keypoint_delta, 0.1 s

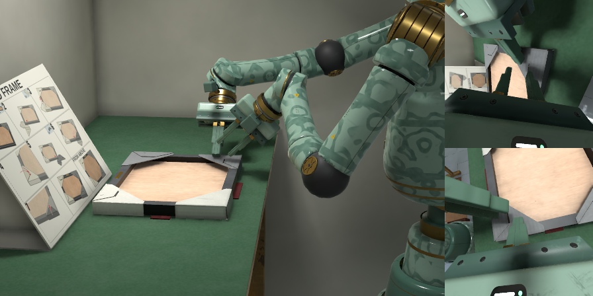R -16 526 1701, -10 75 -65, -99 0 15, 0. L 10 500 1668, -66 71 25, 67 71 -22, 30. Base. Camera 570, 0 29 96, 100 0 0

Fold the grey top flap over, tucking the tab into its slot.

R500502496499501501499501501 L504487500500501499500501499 B500500500
